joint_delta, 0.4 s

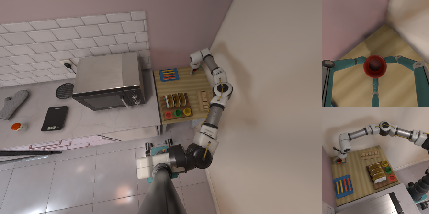R joints 107 39 -119 45 -90 63 -11, 809 -478 941, 35 -31 -88, -90 -36 -23, 48, tips 0 -31 199, 26 16 200, -26 15 199. Torso joints 314. Base. Camera 93 -19 1814, 38 -6 -92, -16 -99 0

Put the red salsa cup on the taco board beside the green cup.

R628575444787446554688485t500505499i494495499m506496498
